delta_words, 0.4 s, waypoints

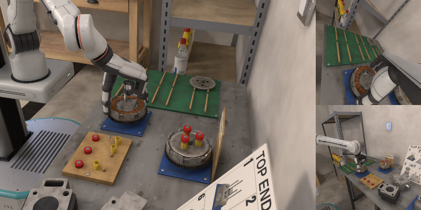R -73 504 753, 2 100 -4, 85 0 53, 81, tips 21 -2 177, 21 136 179, 9 64 89, -14 61 79, -31 59 72. Camera 1374, 3 56 83, 100 -5 0

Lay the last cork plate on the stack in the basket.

R right 0 open 4t500497501i500503500m500499501r500500499l501500500
